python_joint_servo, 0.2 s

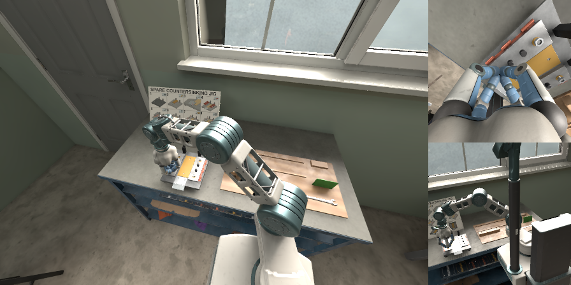R joints -12 -59 45 72 0 63 159, 380 489 66, 0 -1 -100, 3 -100 1, 4, tips 0 -12 158, 12 0 158, 0 12 157, -12 0 157. Torso joints 577. Base. Camera 17 182 728, 65 16 -74, 24 -97 0
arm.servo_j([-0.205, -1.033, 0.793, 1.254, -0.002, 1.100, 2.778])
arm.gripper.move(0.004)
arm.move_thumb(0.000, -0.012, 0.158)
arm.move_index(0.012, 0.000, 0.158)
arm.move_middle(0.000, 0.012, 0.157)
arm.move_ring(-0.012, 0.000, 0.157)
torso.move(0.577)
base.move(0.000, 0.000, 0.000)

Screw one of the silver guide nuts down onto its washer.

arm.servo_j([-0.171, -1.074, 0.813, 1.218, 0.004, 1.116, 2.339])
arm.gripper.move(0.003)
arm.move_thumb(0.000, -0.012, 0.157)
arm.move_index(0.011, 0.000, 0.157)
arm.move_middle(0.000, 0.011, 0.158)
arm.move_ring(-0.011, 0.000, 0.157)
